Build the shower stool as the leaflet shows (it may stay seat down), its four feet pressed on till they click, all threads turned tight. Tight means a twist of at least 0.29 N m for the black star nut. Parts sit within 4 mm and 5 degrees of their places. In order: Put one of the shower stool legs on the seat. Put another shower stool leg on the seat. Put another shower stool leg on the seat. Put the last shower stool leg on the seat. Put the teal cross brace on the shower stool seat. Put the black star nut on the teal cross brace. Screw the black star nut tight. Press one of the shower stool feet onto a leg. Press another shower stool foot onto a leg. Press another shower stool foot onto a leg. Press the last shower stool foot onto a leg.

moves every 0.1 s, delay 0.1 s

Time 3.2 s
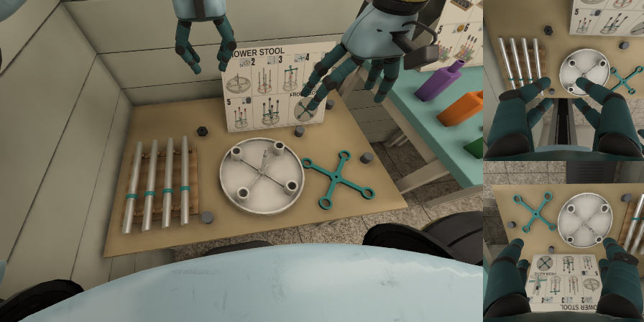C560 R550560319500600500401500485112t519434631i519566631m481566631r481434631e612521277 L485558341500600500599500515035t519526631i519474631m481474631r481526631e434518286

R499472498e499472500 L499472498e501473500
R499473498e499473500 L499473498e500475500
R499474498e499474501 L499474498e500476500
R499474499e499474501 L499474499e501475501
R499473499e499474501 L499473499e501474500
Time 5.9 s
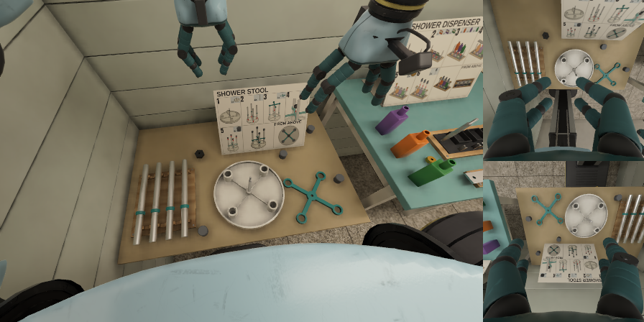C560 R551562319500600500401500485112t519434631i519566631m481566631r481434631e616521278 L486559341500600500599500515035t519526631i519474631m481474631r481526631e437518288

B514444501
B513446500
B511451500
B509459500
B507468500
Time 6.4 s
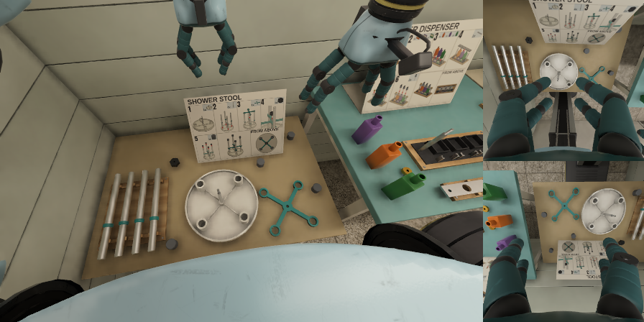C560 R550562318500600500401500485112t519434631i519566631m481566631r481434631e613521277 L485559341500600500599500515035t519526631i519474631m481474631r481526631e434518286

B505479500
hold
hold
hold
hold
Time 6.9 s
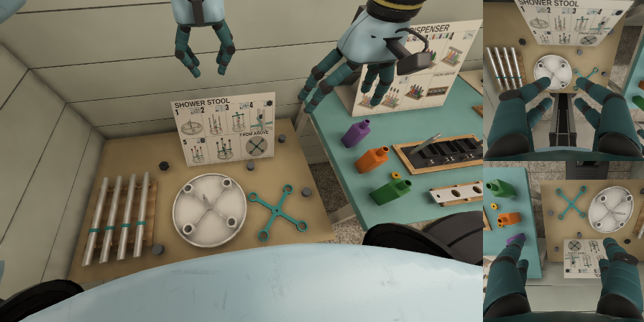C560 R550562318500600500401500485112t519434631i519566631m481566631r481434631e612521277 L485559341500600500599500516035t519526631i519474631m481474631r481526631e432518286

R503500499
L503500500
hold
hold
hold
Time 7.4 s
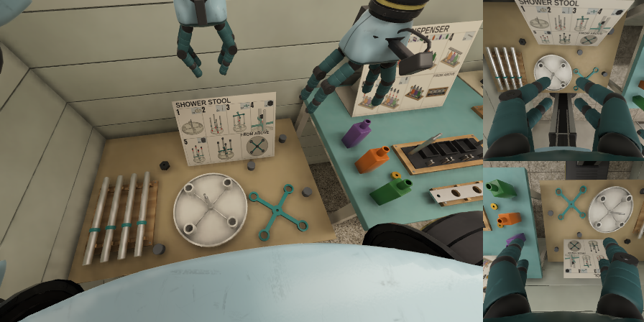C560 R550562318500600500401500485112t519434631i519566631m481566631r481434631e612521277 L485559341500600500599500515035t519526631i519474631m481474631r481526631e433518286

hold
hold
hold
L490506497500504500500
L477513495500508500500
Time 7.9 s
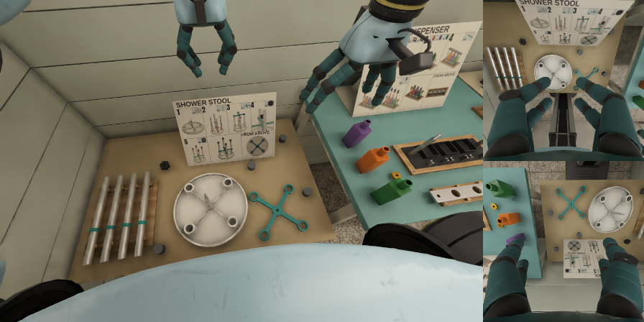C560 R550562318500600500401500485112t519434631i519566631m481566631r481434631e613521277 L485559341500600500599500515035t519526631i519474631m481474631r481526631e432518286

L459524492500514500500
L446532490500519500500
L437540488500521500500
L434544487499521500500
L434546486499518500500
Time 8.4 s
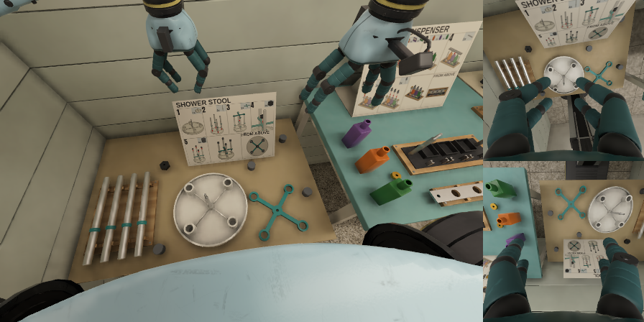C560 R550562318500600500401500485112t519434631i519566631m481566631r481434631e613521277 L466572338500600501600500491035t519526631i519474631m481474631r481526631e410525281

L435548486499514500500e453523475
L436550485498509501500
L437551484498505501500
L438552483498502501500
L440553483498499500500
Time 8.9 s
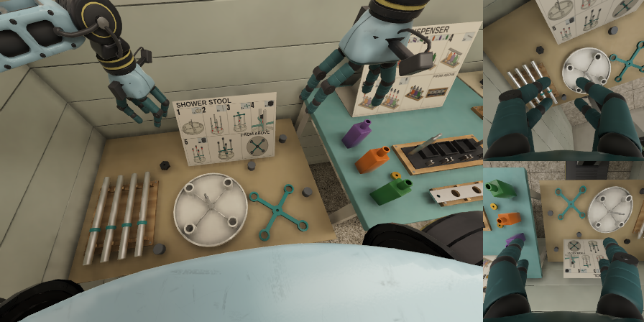C560 R550562319500600500401500485112t519434631i519566631m481566631r481434631e613521277 L438594332500600499597500474035t519526631i519474631m481474631r481526631e391536269

L441554483498497501500
L441555483498495501500
L442555482498494501500e484520477
L442555481498492501500e487518479
L442554480499491501500e489516480
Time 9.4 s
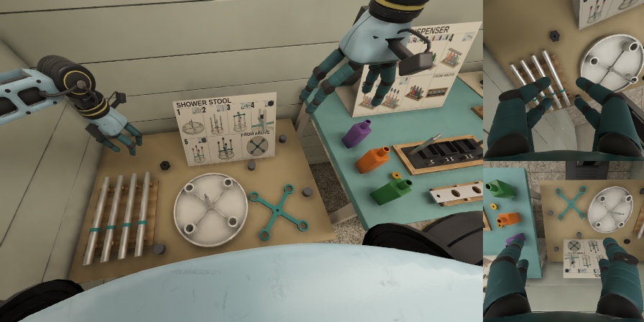C560 R550562319500600500401500485112t519434631i519566631m481566631r481434631e613521277 L411619325500600495598499480035t519526631i519474631m481474631r481526631e382546258

L442554478499491501500
L442552475500491501500
L442551471500490501500
L442547466501489501500
L443544460502489501500
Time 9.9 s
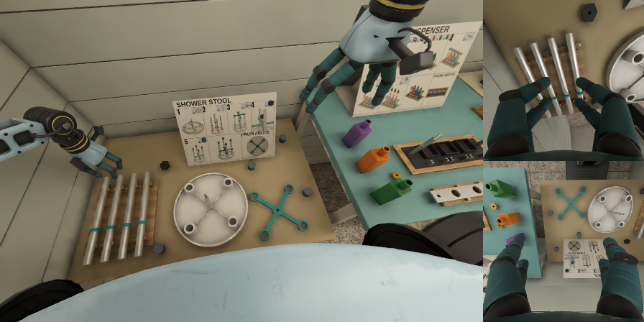C560 R550561319500600500401500485112t519434631i519566631m481566631r481434631e613521277 L386642315500600493600500494035t519526631i519474631m481474631r481526631e378553249

L447538453504488501500
L451533448505487501500
L460530451505488501500
L469530460504491501500
L482528476502494501500
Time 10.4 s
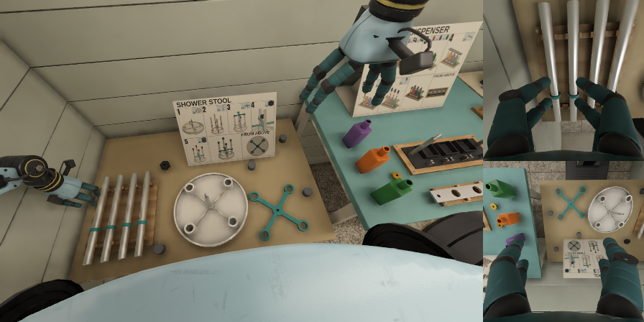C560 R550561319500600500401500485112t519434631i519566631m481566631r481434631e613521277 L364659295500600499599500512035t519526631i519474631m481474631r481526631e376557235

L492524489
L498515497
hold
L501501499
hold
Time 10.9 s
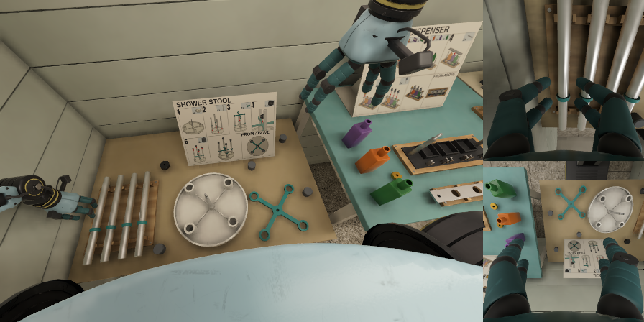C560 R550561319500600500401500485112t519434631i519566631m481566631r481434631e613521277 L361667291500600500599500516035t519526631i519474631m481474631r481526631e376559237

hold
L501499500
hold
L502499500
L503499500
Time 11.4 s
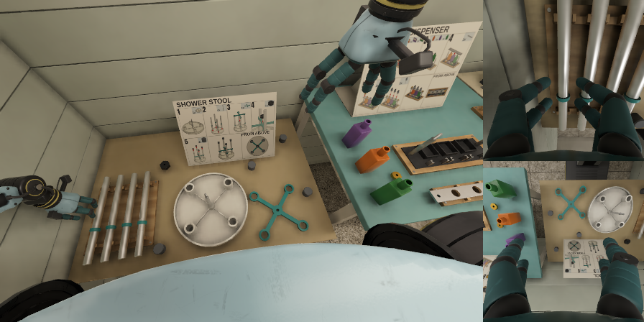C560 R550561319500600500401500485112t519434631i519566631m481566631r481434631e613521277 L361667291500600500599500516035t519526631i519474631m481474631r481526631e376559237

hold
hold
L501499500
hold
hold
L500510499
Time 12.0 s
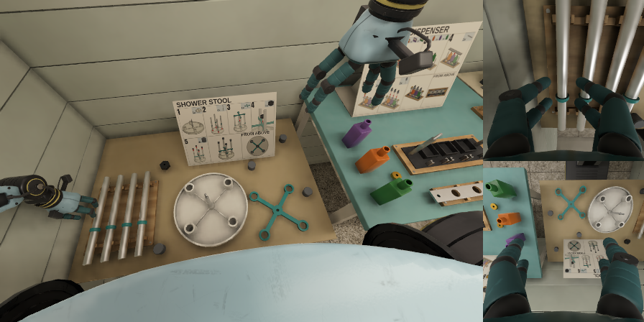C560 R550561319500600500401500485112t519434631i519566631m481566631r481434631e613521277 L361667291500600500599500516035t519526631i519474631m481474631r481526631e376559237

L500522499501501500500
L499531499
L500533499
L500530499500500500500
L500525499
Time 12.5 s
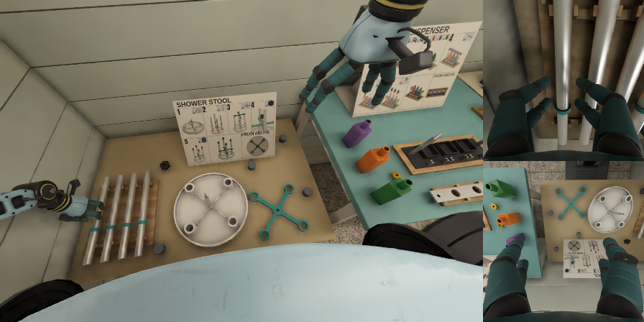C560 R550561319500600500401500485112t519434631i519566631m481566631r481434631e613521277 L361679291500600500599500515035t519526631i519474631m481474631r481526631e379565244

L500515499
hold
L501501499
hold
hold
hold
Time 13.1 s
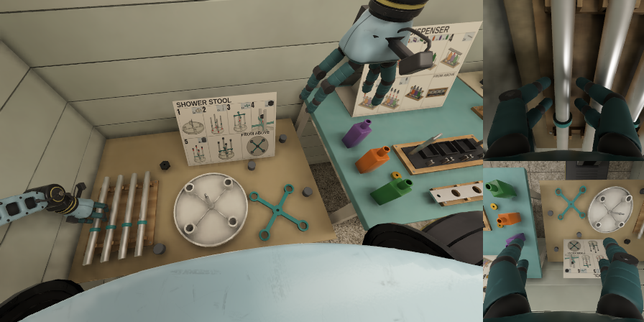C560 R550561319500600500401500485112t519434631i519566631m481566631r481434631e613521277 L361683291500600500599500515035t519526631i519474631m481474631r481526631e380568246

hold
L500499499
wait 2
Lt500495500i500506500m500506500r500494500
hold
Lt500494500m500506500r500494500
Lt500494500i500506500m500506500r500494500
Lt500494500i500506500m500506500r500494500
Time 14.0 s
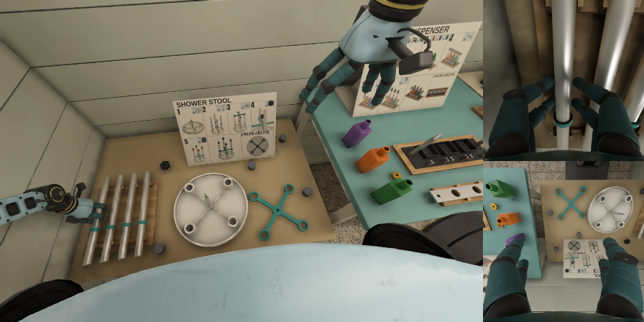C560 R550561319500600500401500485112t519434631i519566631m481566631r481434631e613521277 L361683291500600500599500515023t519519631i519480631m481480632r481520631e380568246

Lt500499500i500503500m500501500r500499500
Lt500494497i500510496m500511496r500490496
Lt500488495i500519492m500520492r500482492
Lt500483492i500525488m500526487r500475488
Lt500484494
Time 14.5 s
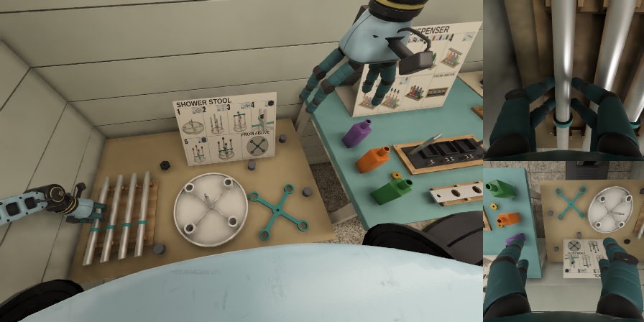C560 R550561319500600500401500485112t519434631i519566631m481566631r481434631e613521277 L361683291500600500599500515019t519517630i519482631m481482631r481517631e380568246

L501493499t500485494m500525488
L501482499
L506469503502501500500
L516458512504504500500
L531455523508508501500
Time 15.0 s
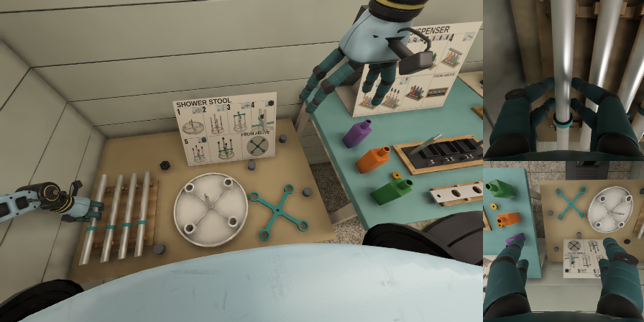C560 R550561319500600500401500485112t519434631i519566631m481566631r481434631e613521277 L363674292500600502599500513019t519517630i519482631m481482631r481517631e378563241

L545458533511511501500
L554464540513513500500
L558469544514515499500
L560472544514515499500
L561473544515516498500e502495514
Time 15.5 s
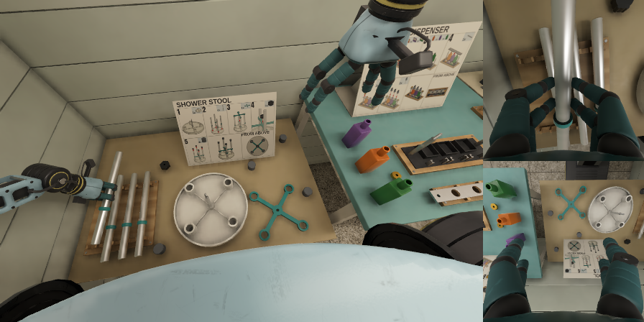C560 R550561319500600500401500485112t519434631i519566631m481566631r481434631e613521277 L385659310501598520600500494019t519517630i519482631m481482631r481517631e376558238

L562472542516516498500
L563471540517516497500
L564471535518517495500
L565470531519518494500
L567469525520519492500
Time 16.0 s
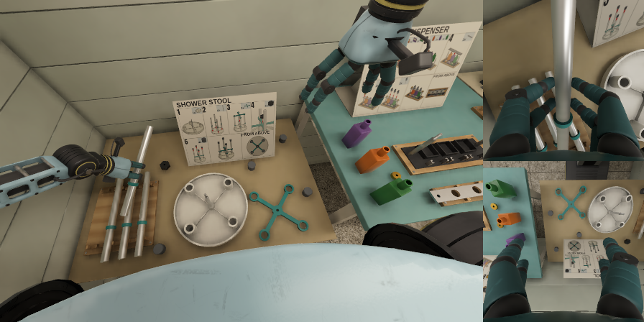C560 R550562319500600500401500485112t519434631i519566631m481566631r481434631e613521277 L412647327514589543595500469019t519517630i519482631m481482631r481517631e377557244

L568467519520519491500
L569466512521520489500e502502506
L570465505522520487500e501501504
L569466499523522484500
L568469494522524482500
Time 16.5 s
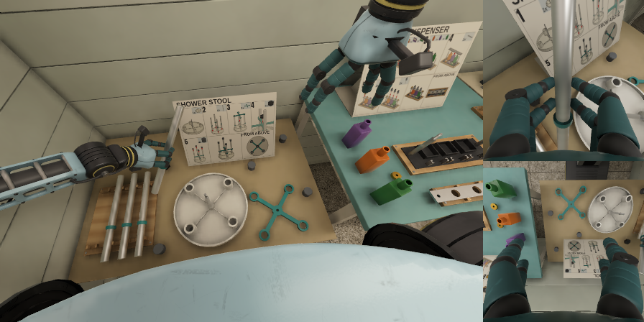C560 R550562319500600500401500485112t519434631i519566631m481566631r481434631e613521277 L443631334542568560582500442019t519517630i519482631m481482631r481517631e378558247

L565475492521525481500
L561481490520526480500
L556489489518527479500e514504533
L550495488515528478500e520504541
L545501487512528478500
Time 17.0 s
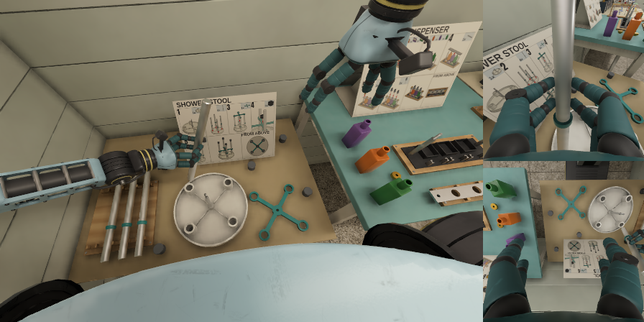C560 R550561319500600500401500485112t519434631i519566631m481566631r481434631e613521277 L470623330580533550553500415019t519517630i519482631m481482631r481517631e382560257

L541505485510528478500
L537509486508526480500
L532512488506523482500
L524515491504517487500
L513518494
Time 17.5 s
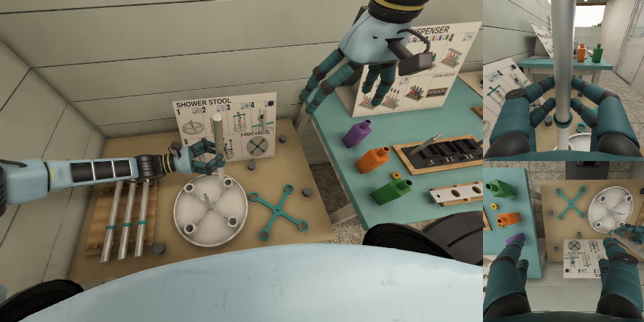C560 R550562319500600500401500485112t519434631i519566631m481566631r481434631e613521277 L486626324598502518518500402019t519517630i519482631m481482631r481517631e397570273

L505515497
L501509498
L500503499500500500500
hold
hold
